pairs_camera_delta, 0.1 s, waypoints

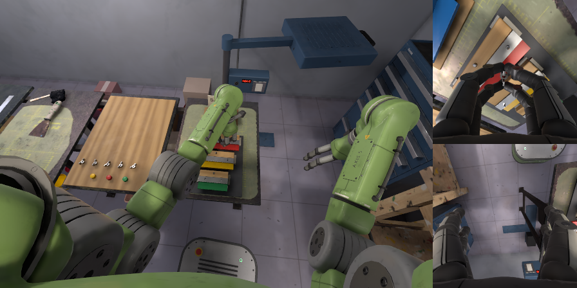R 374 72 633, 0 53 85, -99 -14 9, 126, tips 18 -74 147, 18 74 147, -18 74 147, -18 -74 147. L 38 -16 838, 0 53 85, 55 71 -44, 0, tips 18 5 147, 18 -8 147, -18 -8 146, -18 4 146. Base. Camera 780, 0 -53 -85

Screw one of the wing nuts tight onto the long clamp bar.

R: position x=-1 y=+0 z=-1 rotation rx=+0.1 ry=+0.0 rz=+0.0 | L: position x=+12 y=-2 z=+4 rotation rx=+0.4 ry=+0.6 rz=+0.4 grip=+1 thumb thumb_x=+0 thumb_y=-7 thumb_z=-3 index index_x=+0 index_y=+13 index_z=-6 middle middle_x=+0 middle_y=+10 middle_z=-5 ring ring_x=+1 ring_y=-9 ring_z=-4 | base forward=+0 left=+0 turn_left=+0.0
